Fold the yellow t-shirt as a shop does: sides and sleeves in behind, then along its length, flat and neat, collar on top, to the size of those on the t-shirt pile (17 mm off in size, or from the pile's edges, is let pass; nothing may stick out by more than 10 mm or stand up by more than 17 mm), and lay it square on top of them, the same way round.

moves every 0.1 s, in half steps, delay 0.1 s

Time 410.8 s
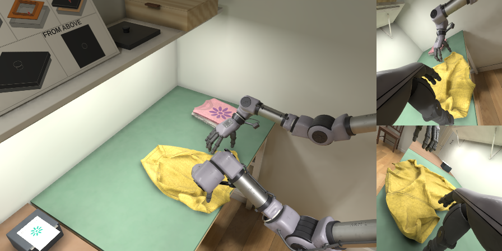C537 R539725504484598492413482453096t515488623i526605625m505606625r484606622l460602603e626671469 L518703430501599511498511401082t515502625i525405626m505405625r485405622l462406607e583687369

L507520581513512500500t500505500i500495500m500495500r500495500l499496498
L506524571513512500500t500503500i500498500m500497500r500498500
L506524556511512499500t500505499i500496500m500495500r500495500l499494497
L508526544506512500500t500506498i501495499m500493500r499493500l499494497
L509532534504512501500l499494497
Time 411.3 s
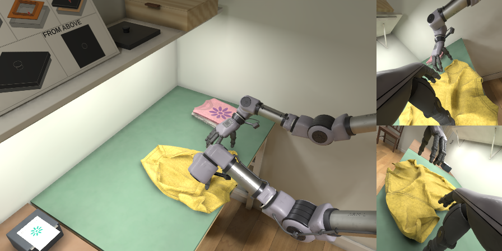C537 R539725503484598492413482453096t515488623i526605625m505606625r484606622l460602603e626671469 L520709449503598521487521403095t515508624i526398625m505398625r484399622l462404606e582681378

L509536526502510501500l499494497
L508544517500510500500m500499500
L505546512500510500500
L500540506
L499530502
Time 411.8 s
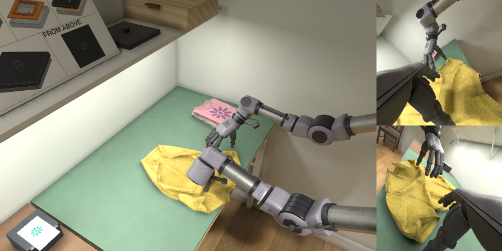C537 R539725504484598492413482453096t515488623i526605625m505606625r484606622l460602603e626671469 L522721455505597522477522405096t515512623i526395625m505394625r484393622l460398603e579677380

L500522500
L498514499
L498508499
hold
L501502498
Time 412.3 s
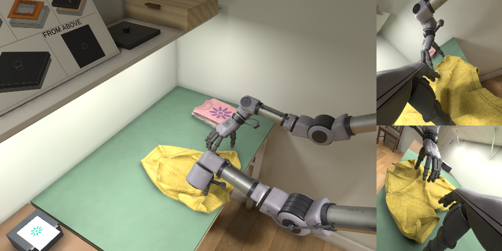C537 R539725503484598492413482453096t515488623i526605625m505606625r484606622l460602603e626671469 L522724455505597522477522405096t515512623i526395625m505394625r484393622l460398603e578676380

L499502498
L495500494
L492500493
L490500491
L489500488498500499500
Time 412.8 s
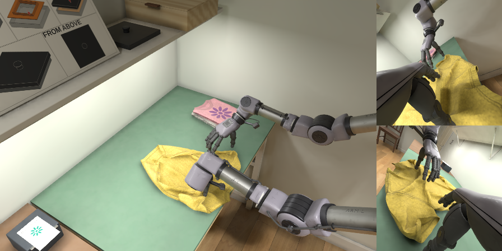C537 R539725503484598492413482453096t515488623i526605625m505606625r484606622l460602603e626671469 L521725454505597522477522405096t515512623i526395625m505394625r484393622l460398603e577676379

L486502485498500501500
L482502484498500501500
L482502482498500501500
L480500482496498501500
L481502480
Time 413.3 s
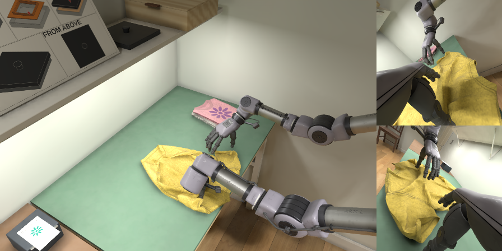C537 R539725503484598492413482453096t515488623i526605625m505606625r484606622l460602603e626671469 L516725449504598519478519404096t515512623i526395625m505394625r484393622l460398603e574675378

L479502479498498501500
L477502479498496501500
L477500479498496499500
L477500479498496499500
L477500479500496500500
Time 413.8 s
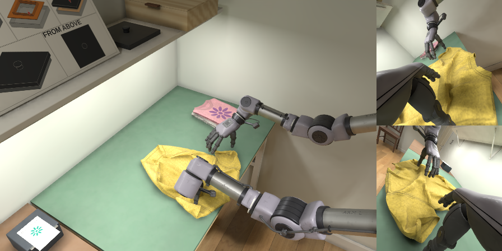C537 R539725504484598492413482453096t515488623i526605625m505606625r484606622l460602603e626671469 L511725444504598517480518404096t515512623i526395625m505394625r484393622l460398603e571674375

L479500479500496500500
L478500477500496500500
L476500476500494500500
L476500476500494500500
L478500477500494500500
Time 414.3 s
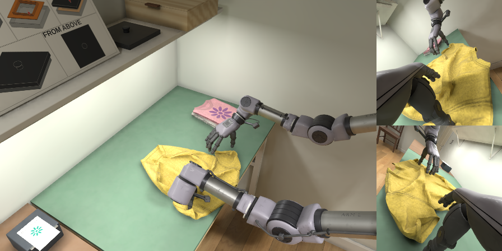C537 R539725503484598492413482453096t515488623i526605625m505606625r484606622l460602603e626671469 L504725438503598517485518403096t515512623i526395625m505394625r484393622l460398603e568673372

L476500476500494500500
L476500476500494500500
L474498476499494502500
L473500477500494500500
L475500478500492500500
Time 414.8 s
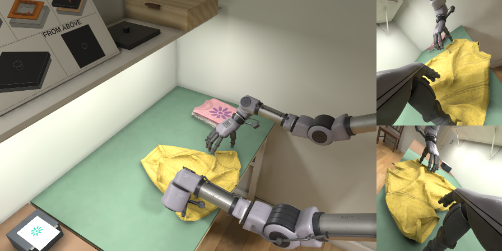C537 R539725503484598492413482453096t515488623i526605625m505606625r484606622l460602603e626671469 L498725431502598517490517402096t515512623i526395625m505394625r484393622l460398603e565672368

L475500478500492500500
L479500479500494500500
L482500482500494500500
L485498487
L490500491500498500500
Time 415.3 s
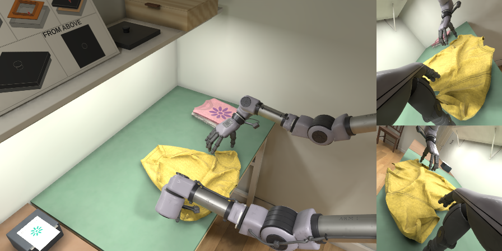C537 R539725503484598492413482453096t515488623i526605625m505606625r484606622l460602603e626671469 L492725426501598518496518402096t515512623i526395625m505394625r484393622l460398603e561671365

L493500494500498500500
hold
hold
hold
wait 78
R500498500501500498500t500501501i500499500m500498500r500499500l500499500 L500498500t500499501i500501500m500501500r500502500l500501500
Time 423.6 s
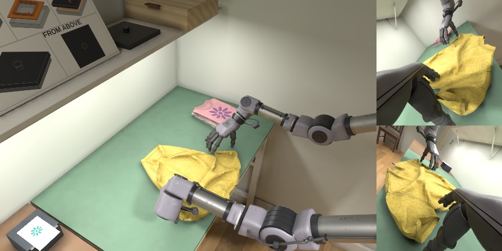C537 R539725503484598492413482453096t515488623i526605625m505606625r484606622l460602603e626671469 L491725425501598518497518402096t515512623i526395625m505394625r484393622l460398603e561670364

R500496500t500502501i500498501r500498500l500499501 L500494500498500501500t500498501m500503500r500503500l500501501
R498490499501500496500 L499490502496500501500
R500486500504500495500t500504501i500497501m500499500 L501486502494500500500i500503501m500501500
R498480499504500495500r500497500l500498501 L499480502494500500500t500496501m500503500r500503500l501502501
R500478500504500495500t500508502i500497501m500498500r501494500l501495502 L500478500494500500500t500495501i500505501m500501500r501506500l501504502
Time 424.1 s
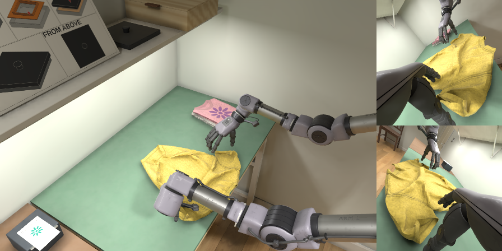C537 R539723504488599493413486453096t515491624i526602625m505604625r484604622l461601604e625671469 L491723425500599514497514401096t515511624i526397625m505396625r484396622l461399604e561670365

R500478500504500493500t500502500i500499500m500499500r500500499l500501500 L499480502492500500500t500485503i499509501m500505500l501505503
R498482499504500493500t500504500i500497500m500496500r500499500l500500501 L501484502492500500500t500497500i500502500m500502500r500501500l500499500
R499492496502498494500t500502499i500495499m500495500r500497500l500499501 L504492501494502500500t500497499i500502499m500505500r500502500l500501500
R505498489501496496500t500504500i500495499m500494500r501493500l501494503 L511498499t500500499i500501499m500506500r500504500l500502501
R511502478501494498500t500505500m500492500r501490500l502492503 L520500497498506499500t500498499i500503499m500509500r501507500l501505502
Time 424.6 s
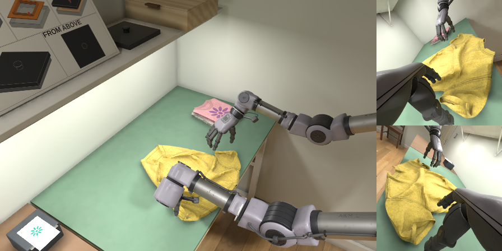C537 R540718503493600496413492452085t515497624i525595627m505599625r485599622l461598606e624670468 L491719425500600508496508400084t515502625i525404626m505401625r485402622l462404606e561669367

R515502469501492498500t500505500i500495499r500495500l501496502 L530502496496510499500t500495500i500505500m500506500l501505502
R518502461501488496500t500505500i500497500m500493500r500495500l501495502 L537500496496512501500i499506500m500505500r500504500l501505502
R519500456503486497500t500505500i500496500m500494500r501494500l501494501 L541500495498514501500t500494500i499507500m500506500r500505500l501506502
R521502450501484498500t500505500i500496500m500492500r500495500l502491501 L545502495498516499500t500495500r501508500l502508501
R521502450501484498500t500506500i500495500r500495500 L545502495498516499500t500494500i499505500m500506500r501510500l501506500
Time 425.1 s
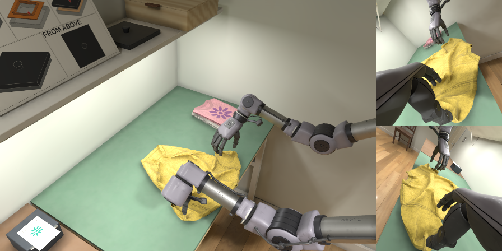C537 R544718493495600497418495443070t515505624i524589626m505589625r486588622l464587609e626676462 L500719424500600506486506401068t515495624i524412625m505412625r485410622l463412609e566675366

R521502452501484498500t500508500i499493500m500495500r500495500l501495500 L545502497498516499500t500493500i499506500m500505500r501510500l501504500
R518502455501484498500t500510500i499491500m500494500r501494500l501494500 L542502498498514499500i499507500m500506500r500505500l501504500
R514502460501486498500t500509500i499491500l501494500 L535502500498514499500t500493500m500505500r500505500l501505500
R510502467501488498500t500504500i500496500m500494500r501494500l501495500 L529502502498512499500i500505500m500506500r500505500l501505500
R507504475501490498500t500503500i500496500m500495500l501495500 L520502504498510499500t500496500i500505500m500505500r500505500l501504500
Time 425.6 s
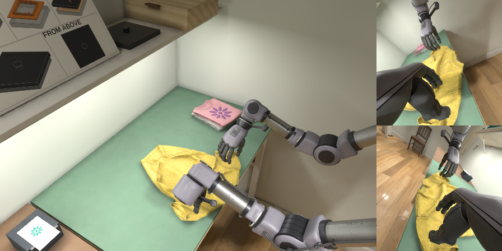C537 R549719481497600498427496432047t515516624i523577626m505580625r486581622l466577609e629682454 L512719423501600504473504404051t515486624i523421625m505420625r486422622l465421610e573681366

R503504484501492498500t500503500i499494500m500495500r501494500l501495500 L513504504498510499500t500495500i500505500m500505500r500506500l501504500
R502508488501492498500t500504500m500495500r500495500l501495500 L513508506498508499500i500505500m500505500r500505500l501504500
R499512489500492500500t500504500i499494500m500495500r500495500l501495500 L510512507500506500500t500495500i500505500m500505500r501506500l501504500
R501514490500492500500t500504500i500496500m500495500r500495500 L509516505499506502500t500496500i500504500m500505500l501504500
R500516492t500504500m500495500r500495500 L506516502498506501500t500496500i500504500m500505500l501504500
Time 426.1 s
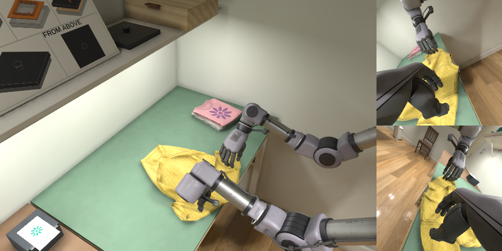C537 R550721477498600498432497426035t515521625i523570626m505572625r487573622l467570609e628683451 L515721425501600503465503406037t515480624i523428625m505428625r487430622l467427610e575682368

R499514496502498499500t500502500i500498500m500499500 L504514501t500496500i500503500
R501514498t500507499i500496499m500498500 L499512502i500501500m500501500
R501512498t500501500i500500499 L500512500t500490498i500505499m500502499
R500512500t500501500i500501500 L500510500t500498500i500501500m500501500
R499508502 L500510500t500496499i500502500m500502500
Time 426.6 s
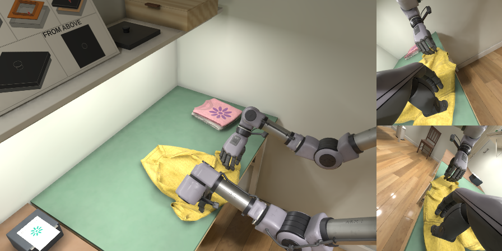C537 R550725476499600499434499425027t515526624i522567625m505568625r487569622l467569609e628683450 L516725425501600501463501407023t515471624i522434625m505433625r487432622l467430610e575682369

R499506502 L500508500t500503501i500498501m500499501
R500504500 Lm500499500
L500502500
hold
hold
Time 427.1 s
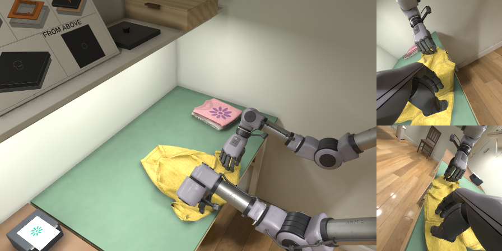C537 R550726476499600499434499425028t515525624i522568626m505568625r487569622l467569609e628683450 L516726425501600501463501407027t515474624i522432626m505432625r487432622l467430610e575682368

hold
R500510500498500501500 L500508500502500499500
R500516500 L500516500
R502512501 L501514498
Rt500502500i500498500m500498500r500498500l500499500 Lt500499500i500502500m500501500r500502500l500502500
R498500499t500504499i500497499m500499499r500495500l501496500 L500500500t500497499i500503499r500504500l501505500
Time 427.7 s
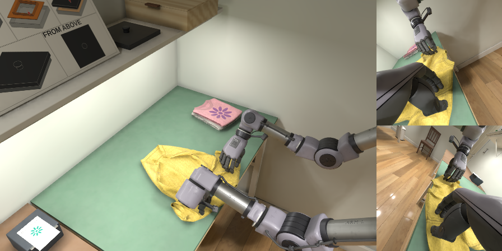C537 R550729476498600498434497425028t515526624i522568626m505568625r487569622l467569609e628683450 L516729425501600502463503407027t515474624i522432626m505432625r487432622l467430610e575682368

R497500497499500502500t501510498i500494499m500498499r501494500l501494500 L501500502t500492499i500505499m500502500r501506500l501506500
Rt501516496i499491498m500496499r500495500 L501500504502500501500t501486496i499507498m500503499l501505500
R499500498t502521493i499489497m500494499l501497500 L501500504t502481494i499510497m500505498
R497500497t502520492i499489496m500493498r500498500l500498500 L501500504t502479492i499511497m500507498r500502500l500502500
R497500497498500501500t502515494i499491497m500494498r500497500l501497500 L503500505501500498500t502484493i499509497l500502500
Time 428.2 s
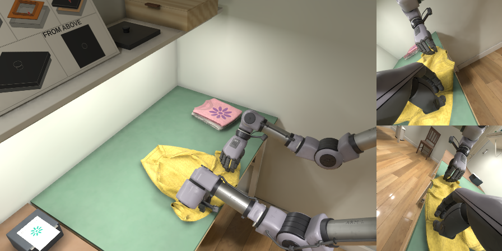C537 R549729476498600498434497425005t516541621i522559624m505564624r488562622l469563609e628684450 L516729426501600503463503407008t516461621i522440624m505435624r488438622l469437610e575682368

R497500497t501509497m500496499r500497500l501497500 Lt501489496i499507498m500504499r500502500l500502500
R499500498t501508497i499492498m500497500r500497500l501497500 L501500502t501494498i499506498m500503500r500503500l501503500
R497500495t501510496i499490497m500496500r500497500l501497500 L501500504502500501500t499514506i500496502m500498502r500504500l501503500
R497500497498500501500t502511495i499489496r500496500l501497500 L503500505504500499500t499511506i500499502m500500502r501506500l501506500
R497500497i499488496m500496499l501497500 L503500503t499508505m500501502r501506500l501506500
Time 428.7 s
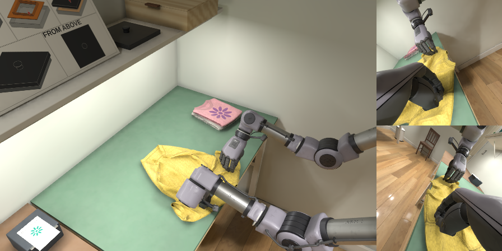C537 R548729475497600497434495425000t516549619i521556624m505557623r488558622l469559609e628683450 L516729427501600504464504407000t516453619i521443624m505441623r488441622l469440610e575682369

Rt502512495i499487496m500496499r500497500l501497500 L501500502t499500502i500502501m500503501r501506499l501506500
Rr500498500 Lt500496500i500504500m500504500r501506499l501506500
Rt502513494i499487495m500496499r500498500l500498500 Lt500495500i500505500m500505500r501506500l501506500
Rt503514493i499486494m500495498r500497500l500498500 Lt500495500i499506500m500505500
Lt500496500i500505500m500505500
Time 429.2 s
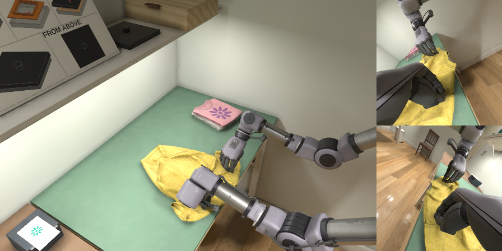C537 R548729474496600496434494425000t515550619i521556625m505554623r489554622l470555609e628683450 L517729427502600505464506407000t515458624i521445626m505445625r489451622l471450610e575682368

Lt500495500i499506499m500505500
Rm500496499l500499500 Li499507499m500506500
Rt503514493 Lt501494498i500504498m500502499
Ri499485494 Lt502482494i499511496m500505497
Rm500495498 Lt504470487i499516493m500508495
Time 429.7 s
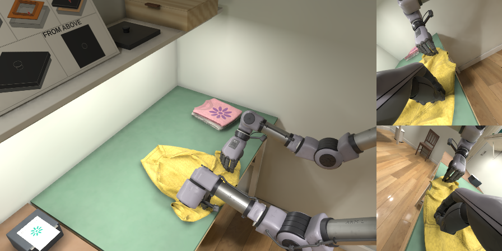C537 R548729474496600496434494425000t515550619i521556625m505554624r489552622l471553609e628683450 L517729427502600505464506407000t514458626i521449626m505450626r489453622l472452610e575682368

Rr500499500 Lt505465484i498518492m500509496
R500498500t503515493l500499500 L500498500
R502494501 L501494498m500509495
R504490501i499485494 L501490496
R504490501t503516492m500495498r500499500l500499500 L501488496
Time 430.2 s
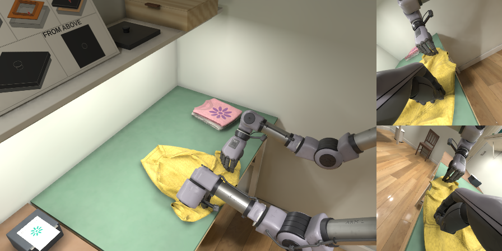C537 R548728474496600496434494425000t515550620i521555625m505553624r489551622l471552609e628683450 L517728427502600505463506407000t513454625i521450626m505449626r489453622l472452610e576682368

R504490501t500490504i500500501m500502501r500498500 L499490496
R504490501t500493504i500497500m500498501r500496500l501496500 L499490496
R502492501i499495500m500497501r500501500l500501500 L499492498t502500500i500501499m500500499r500498500l500499500
Rt500499501i500495499m500499500 L501496498t502502500i500499500r500496500l499496500
R499498502t502513495i499490496m500497498 L500498500i500501499m500501499
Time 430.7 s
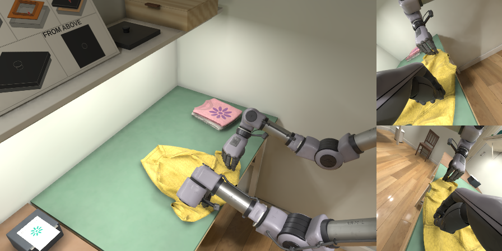C537 R549725475496600496434494425000t515543624i521555626m505553625r489548622l471550609e629684450 L517725426502600505464506407000t513455625i521449626m505449626r489453622l472452610e576683368

Rt501510497i499492497m500498499 Lt501500499
Rt501503500i500496499m500499500 Lt501497499i500503499
Lt501495498i500504499m500502499
Rt501502499i500496499
Lt501497499i500503499m500501500
Lt501496499m500501500
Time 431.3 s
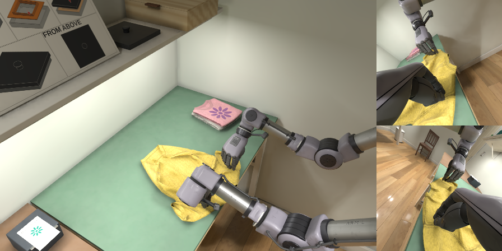C537 R549725475496600496434494425000t515543624i521553626m505552625r489551622l471552609e629684450 L517725426502600505464506407000t514458625i521448626m505449625r489449622l471448610e576683368

hold
hold
Lt501497498i500502499
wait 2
Lt501495498i500503499m500502499
R502500501t500503499 L501500498t501495499
R504500501
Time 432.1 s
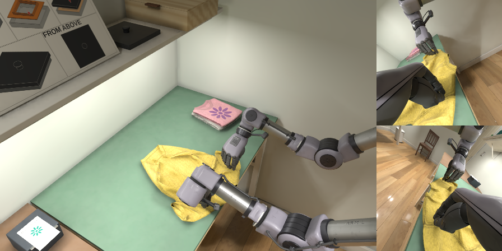C537 R549725475496600496434494425000t515543624i521553626m505552625r489551622l471552609e629684450 L517725426502600505463506407000t514458624i521449625m505450625r489449622l471448610e576683368

R506502502 L504502495
R510502503 L504502493
R511502505 L505502491
R513502506 L507504492i500502499
R513502506 L507504490
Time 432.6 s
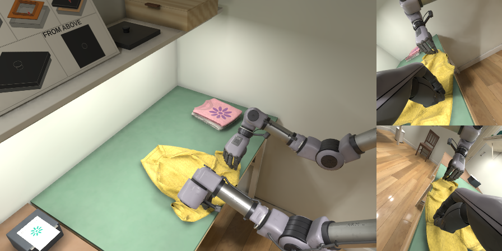C537 R551726476496600496434494425000t514543624i521553626m505552625r489551622l471552609e630685451 L518726424502600505464506407000t514458624i521448625m505450625r489449622l471448610e577684367

R513504504 L507502490
R513504504i500497499 L505502489
R515502506 L505502491
R513502506 L506504493
R510502503 L506502493
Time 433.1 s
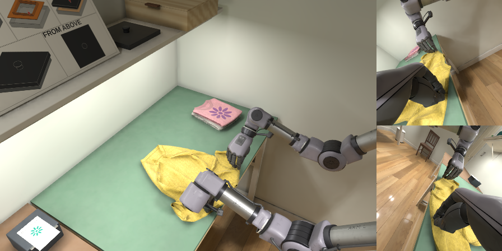C537 R555726477496600496434494425000t514543624i521553626m505552625r489551622l471552609e633687451 L519726422502600505464506407000t514458624i521448625m505450625r489449622l471448610e578686364

R506502502
R504502501 L501500496
Rr500496500l501496500
Rt502513495i499491496m500496498
Rt503523489i499485493m500493496 Lt501496498
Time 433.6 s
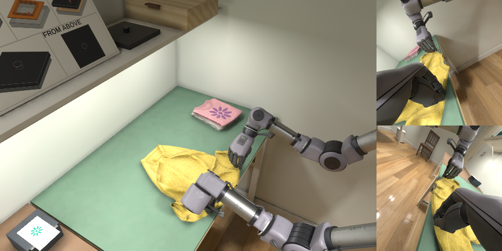C537 R556727478496600495434494425000t514543624i521553626m505552625r489549622l471551610e635688451 L520727421502600505464506407000t514458624i521448625m505450625r489449622l471448610e579687363

Rt504528486i499483492m500492496
Rt505526487 Lm500501500
R500498500t504518492i499488495m500495498r500502500l500502500 Lt501498499i500501500m500499500r500499500l500499500
R498496499t503504499i500496498m500499499r500505500l499504500 L499498502t500501500i500498500m500498500r500498500l500498500
R496496499t502491502i500504500m500505500r500505498l498509500 L497496503t500507500i501492501m500493500r499493500l499494500
R494494500502500499500t501494502i500501500m500501500r500505500l499504500 L496494505498500499500t500504500i500496500m500497500r500497500l499497500
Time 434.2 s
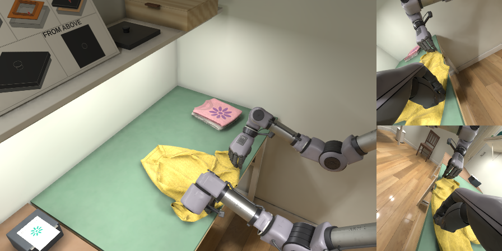C537 R556726477496600496434494425000t514546623i521553626m505552625r489549622l471550609e634688452 L520726421502600505464506407000t514458624i521448625m505449625r489448622l471447610e579687363

R492492500t500492501i500503500m500504500r499507500l499505500 L496492507498500501500t500506500i500495500m500495500r500495500l499496500
R488492498t500497500i500501499m500501500r500504501 L493490508498500501500t500503501
R486494498502500499500t500495500i500504500m500505500r499506500l499505500 L493492510498500501500t501505500i500495500m500494500r499494500l499495500
R484496497t500499500i500501500m500501500r500501500l500502500 L490496512498500501500t501502500i500498500m500497500r500497500l499497500
R481498494502500499500t500496500i500504500m500504500r500504500l499504500 L490500514498500501500t501504500i500496500m500495500r500495500l499495500
